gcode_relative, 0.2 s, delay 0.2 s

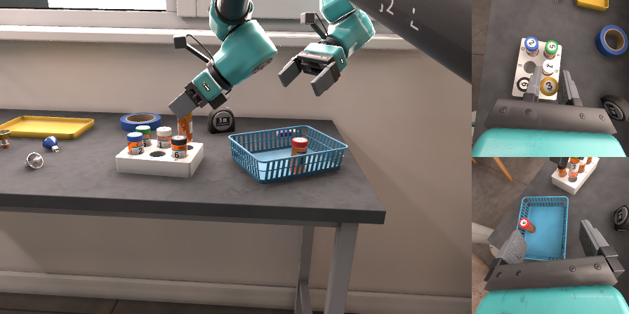R 744 -189 169, -4 83 -56, 100 6 1, 94. L 826 68 126, 51 57 -64, 75 -66 1, 30. Camera 111 393 335, 77 -50 -38, -54 -84 2

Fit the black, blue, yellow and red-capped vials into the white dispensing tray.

T1 G91 G1 X-0.1 Y0.0 Z0.0
T2 G91 G1 X0.0 Y-0.6 Z-1.1 A0.3 B0.0 C0.0 S20.6
